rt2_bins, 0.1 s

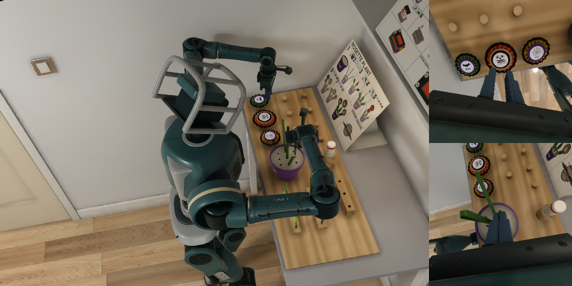R 394 159 238, 3 61 -79, 100 -5 0, 0. L 353 452 201, 0 0 -100, -43 -90 0, 18. Base. Camera 49 -960 1609, 2 65 -76, 98 -15 -10

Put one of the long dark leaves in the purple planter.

0 128 128 127 128 128 128 255 128 128 128 128 128 128 213 128 128 128
